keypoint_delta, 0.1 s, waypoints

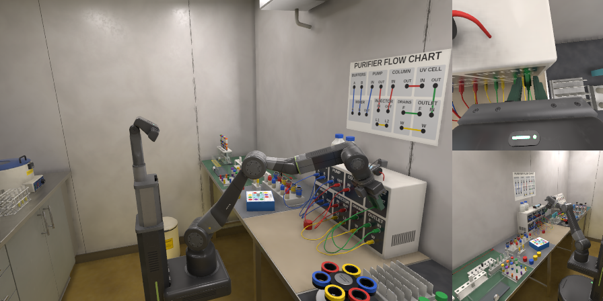R 556 461 938, 50 86 12, 24 -1 -97, 23. Base. Camera 683, -1 23 97, 100 4 0

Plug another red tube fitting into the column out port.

R499499500500500500499500500 B499500500
